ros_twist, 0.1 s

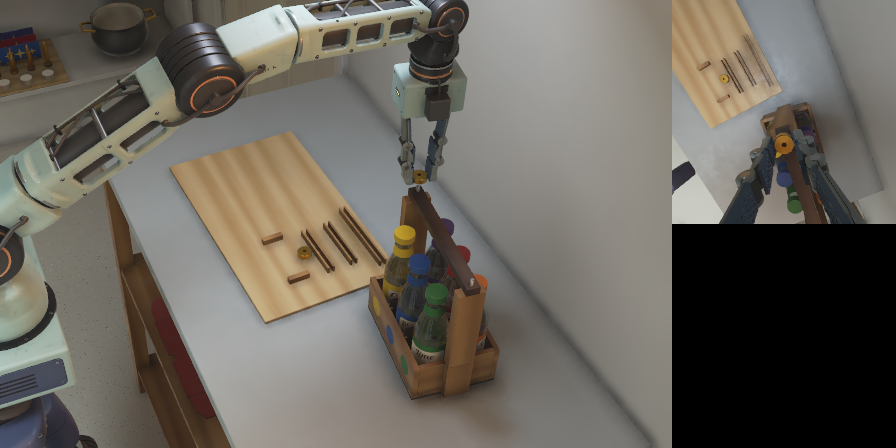R 684 -2 295, -1 0 -100, 99 -16 -1, 26. Base. Camera 35 -1055 1309, 32 66 -68, 91 -41 3

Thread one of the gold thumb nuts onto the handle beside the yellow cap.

twist: {linear: {x: -0.001, y: -0.003, z: -0.005}, angular: {x: 0.00, y: 0.00, z: 0.00}}
gripper: {position: 0.000}
cmd_vel: {linear: {x: 0.000, y: 0.000}, angular: {z: 0.00}}
